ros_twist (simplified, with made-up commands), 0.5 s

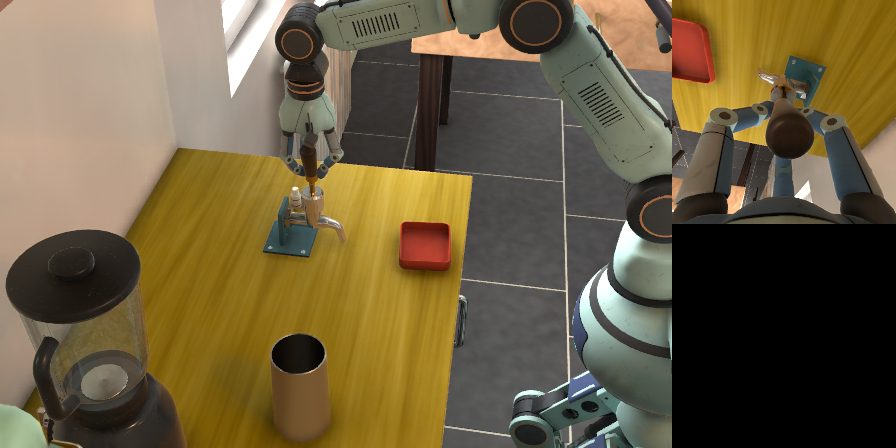R 540 11 1062, -1 0 -100, 98 -20 -1, 8, tips 0 -19 146, 5 10 145, -6 2 142. Base. Camera 215 1170 1906, 18 -76 -63, -97 -22 -1

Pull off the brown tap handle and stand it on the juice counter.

twist: {linear: {x: -0.032, y: -0.073, z: 0.033}, angular: {x: -0.02, y: 0.00, z: -0.59}}
gripper: {position: 0.004}
thumb: {thumb_x: 0.000, thumb_y: -0.040, thumb_z: 0.027}
index: {index_x: 0.046, index_y: 0.029, index_z: 0.046}
middle: {middle_x: -0.047, middle_y: 0.027, middle_z: 0.045}
cmd_vel: {linear: {x: 0.000, y: 0.000}, angular: {z: 0.000}}
